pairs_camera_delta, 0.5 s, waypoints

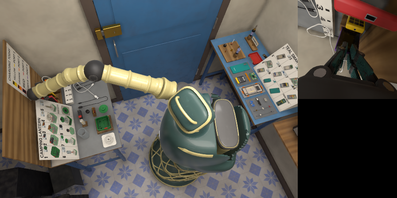R -761 -97 1511, -19 -28 94, -96 27 -11, 11. Base. Camera 2322, -1 -41 -91

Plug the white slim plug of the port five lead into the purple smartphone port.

position x=+0 y=-3 z=-6 rotation rx=-0.3 ry=+0.3 rz=-0.1 grip=-11 | base forward=+0 left=+0 turn_left=+0.0
